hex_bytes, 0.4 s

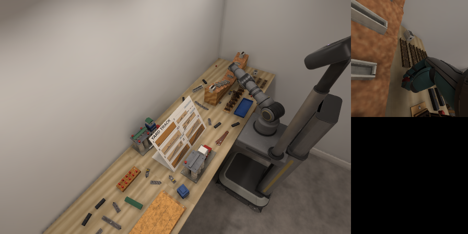R 509 1064 1292, 0 100 -1, 97 0 24, 6, tips 11 27 104, 18 47 106, 3 45 105. Base. Camera 1091, -6 76 65, 100 8 0

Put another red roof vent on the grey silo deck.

7FB80974C800800800FFF80F802809800800800800800800800800800
